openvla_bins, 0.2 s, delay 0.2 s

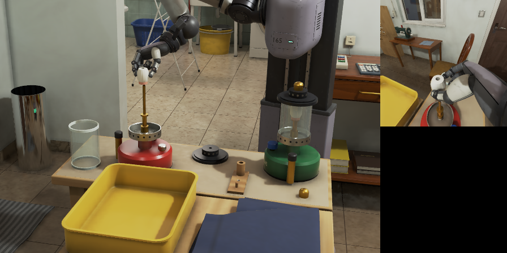R -130 -149 1544, -14 89 -43, -98 -9 15, 16, tips 13 19 104, 13 60 105, 5 37 58, -8 34 51. Base. Camera 720, 2 -93 -37

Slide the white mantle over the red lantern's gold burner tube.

128 142 134 128 128 128 4 129 129 128 128 128 128 128 128 128 128 128 128 128 128 128
